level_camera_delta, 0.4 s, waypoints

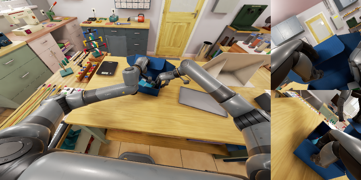R 181 498 453, -16 99 3, -97 -16 19, 3, tips 18 35 123, 24 56 125, 6 54 124, -13 53 120. L 76 371 505, 32 78 54, -20 62 -76, 37, tips 17 -19 123, 26 -73 124, 6 -73 123, -15 -72 120. Base. Head 7 50. Camera 563, 0 77 64, 100 0 0

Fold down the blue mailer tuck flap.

R501506500499500500497t503529487i498480491m500492496r500498499 L500509508466507510495t499498501i500503501m500502501r500501501 B500500500
